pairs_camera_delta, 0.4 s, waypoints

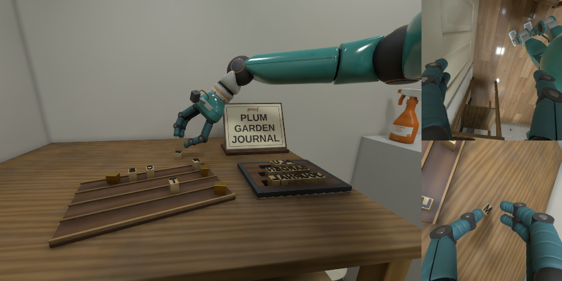R -76 -9 516, -65 71 25, -57 -68 46, 26, tips 0 -22 146, 12 21 146, -12 21 146. L -301 3 -284, -1 96 27, 96 -7 26, 126, tips 0 75 145, 12 -74 147, -12 -74 147. Base. Head -46 16. Camera 201, 0 -96 -27

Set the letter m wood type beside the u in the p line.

R: position x=-9 y=-5 z=-2 rotation rx=+12.3 ry=-15.7 rz=-24.6 grip=-1 thumb thumb_x=+0 thumb_y=+0 thumb_z=+0 index index_x=+0 index_y=-1 index_z=+0 middle middle_x=+0 middle_y=+0 middle_z=+0 | L: position x=+0 y=+0 z=+0 | base forward=+0 left=+0 turn_left=+0.0
